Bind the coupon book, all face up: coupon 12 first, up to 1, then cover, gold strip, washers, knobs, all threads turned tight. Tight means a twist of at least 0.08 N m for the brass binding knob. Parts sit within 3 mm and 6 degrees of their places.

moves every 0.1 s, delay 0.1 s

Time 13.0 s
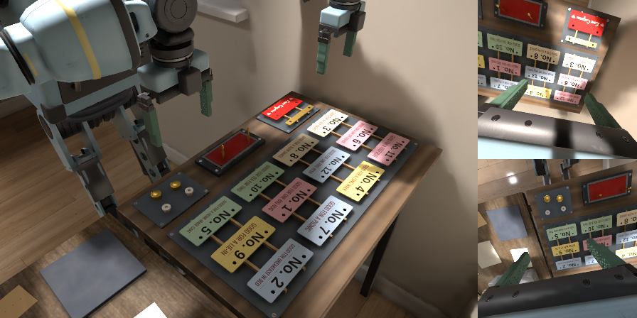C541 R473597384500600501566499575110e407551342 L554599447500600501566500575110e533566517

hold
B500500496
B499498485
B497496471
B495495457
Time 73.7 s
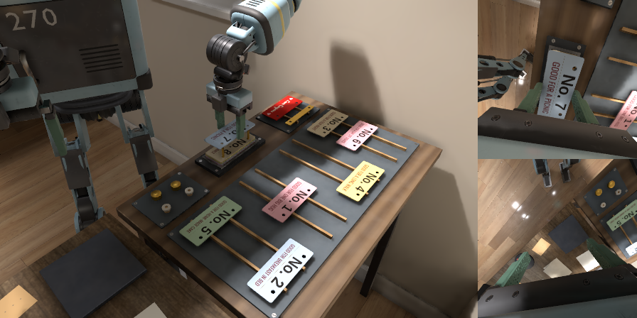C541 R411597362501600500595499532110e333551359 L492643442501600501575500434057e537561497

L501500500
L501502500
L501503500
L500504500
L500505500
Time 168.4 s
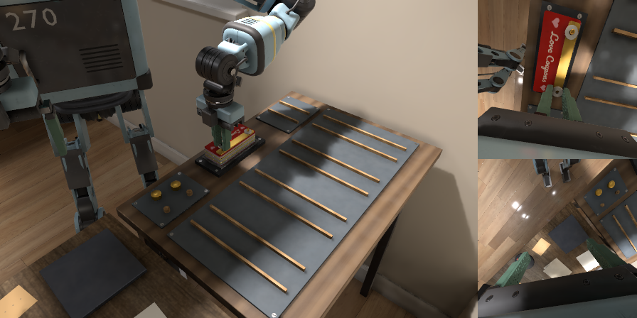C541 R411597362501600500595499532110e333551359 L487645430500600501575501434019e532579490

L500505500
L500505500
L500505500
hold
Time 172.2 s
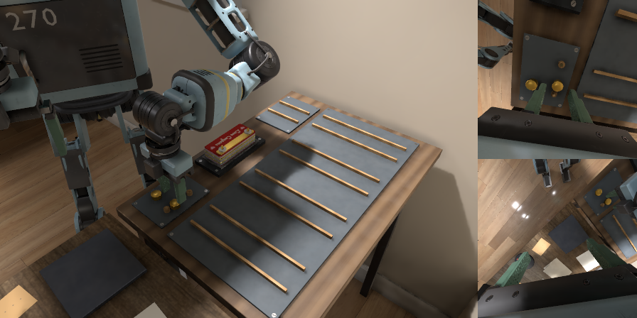C541 R411597362501600500595499532110e333551359 L460651392501600501575500433043e507602452

hold
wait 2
L500505500500500500491
L500510500
L500514500
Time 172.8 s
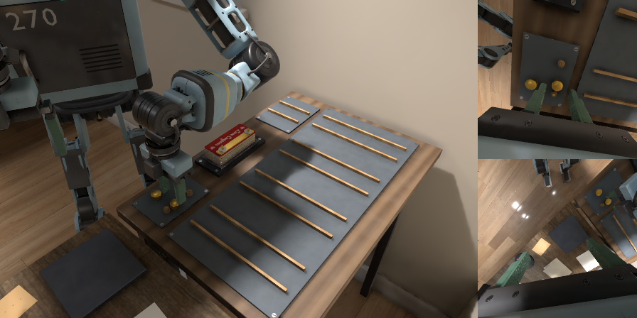C541 R411597362501600500595499532110e333551359 L460652392501600501575500434036e507602453

L500515500
L500513500
L499509500
hold
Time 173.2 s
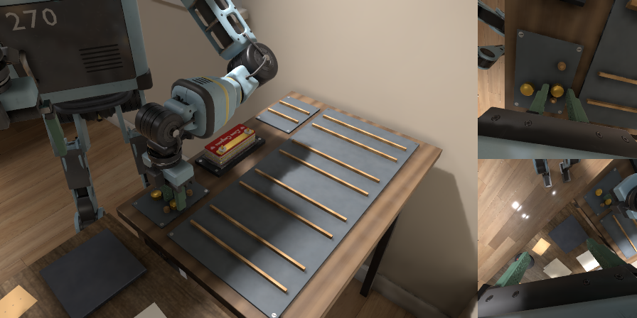C541 R411597362501600500595499532110e333551359 L460658392501600501575500434034e506604453

hold
L500500500
L500500500500500500481
hold
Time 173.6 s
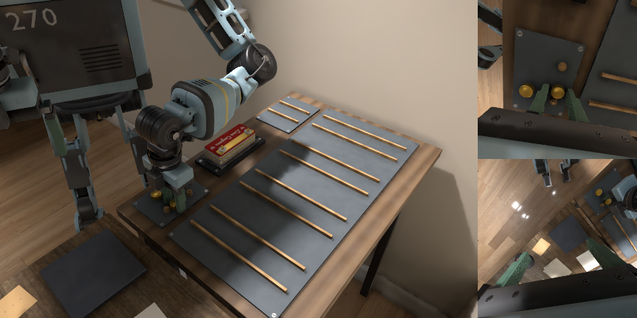C541 R411597362501600500595499532110e333550359 L460658392501600501575500434032e506604454

hold
hold
L500496500
L500488500
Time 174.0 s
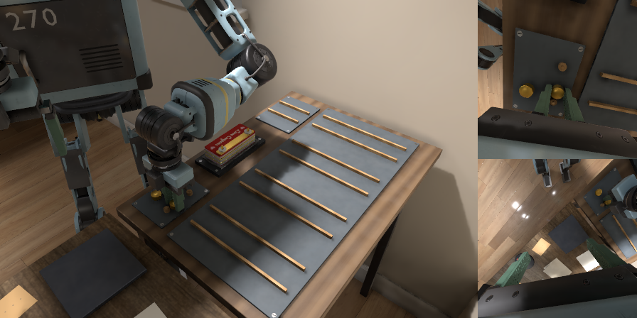C541 R411597362501600500595499532110e333551359 L460658392501600501575500433024e506604453

L505481505
L513477516
L521477527
L527480536
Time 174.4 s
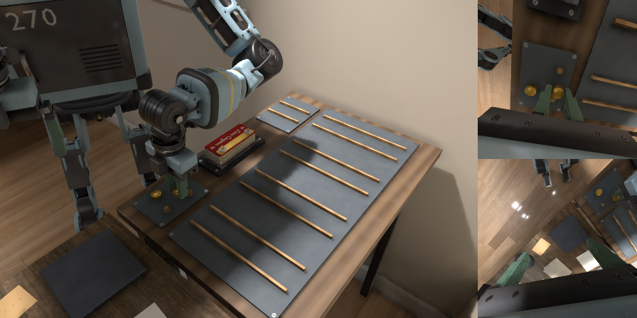C541 R411597362501600500595499532110e333550359 L465649399501600501575500434024e512600458

L531482540500500500500e534478538
L532483541
L532485541
L532489542
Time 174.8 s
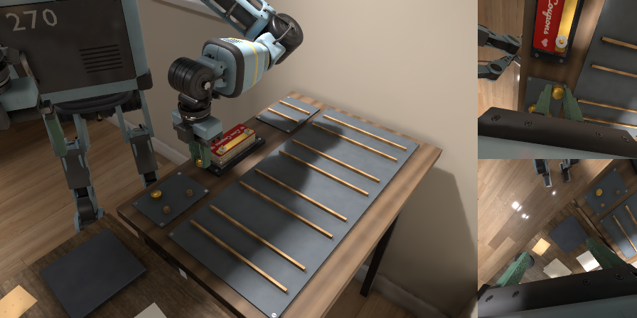C541 R411597362501600500595499532110e333551359 L478641416501600500575500434024e526589476

L533494542
L534497542
L533499542
L532499541
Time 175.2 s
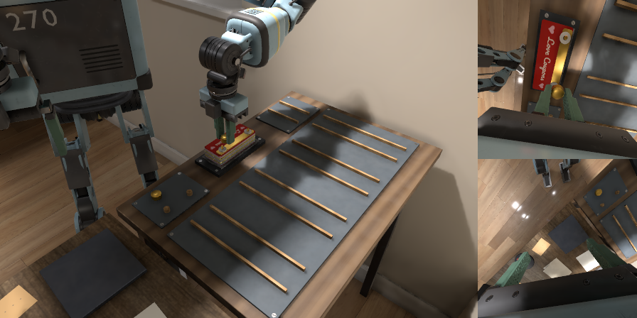C541 R411597362501600500595499532110e333551359 L492640434501600501575500434024e535568496

L529500537
L524503530
L517506521
L509507511
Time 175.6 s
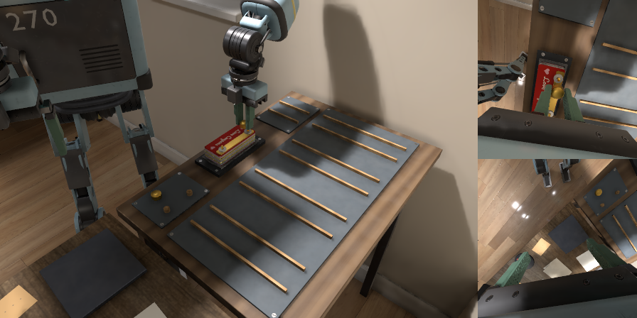C541 R411597362501600500595499532110e333551359 L502641447500600501575500434024e537547504

L504506504
hold
hold
hold
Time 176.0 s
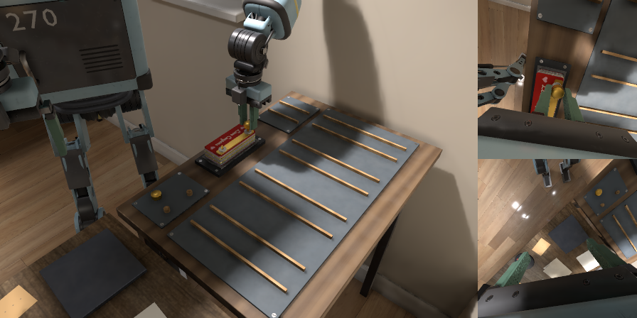C541 R411597362501600500595499532110e333551359 L503642448501600501575500434024e537547504

L500501500
L500502500
L500504501
L500505500
L500505500
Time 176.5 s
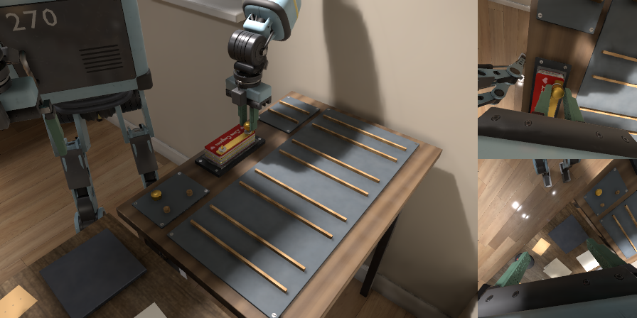C541 R411597362501600500595499532110e333551359 L504644449501600501575500434024e537548504

L500500500
hold
hold
hold
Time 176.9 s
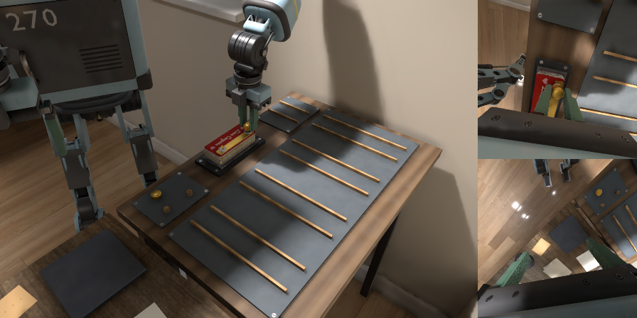C541 R411597362501600500595499532110e333551359 L503644449500600501575500434024e537548504

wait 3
L500499499
hold
L499498500
L499499500
L500501499
